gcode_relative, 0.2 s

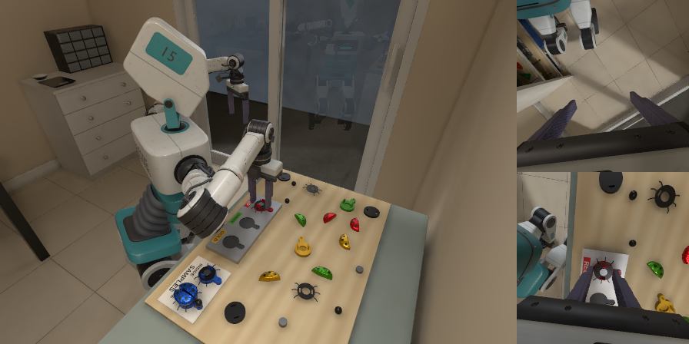R 207 -350 48, 0 0 -100, 44 -90 0, 46. L 440 201 89, 0 0 -100, 0 100 0, 128. Base. Camera -180 -940 672, 44 68 -58, 84 -54 -1

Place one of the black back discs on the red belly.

T1 G91 G1 X-0.4 Y1.3 Z15.4
